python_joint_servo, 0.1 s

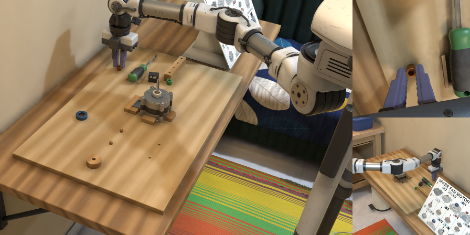R joints 28 90 -93 50 -88 88 -83, 921 -33 42, 0 -1 -100, -97 -26 0, 14. Torso joints 620. Base. Camera -33 1008 898, 44 -66 -60, -79 -61 9
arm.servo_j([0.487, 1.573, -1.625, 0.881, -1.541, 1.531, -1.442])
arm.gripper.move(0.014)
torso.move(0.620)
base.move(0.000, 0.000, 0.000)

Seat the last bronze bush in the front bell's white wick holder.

arm.servo_j([0.492, 1.589, -1.618, 0.894, -1.534, 1.545, -1.435])
arm.gripper.move(0.000)
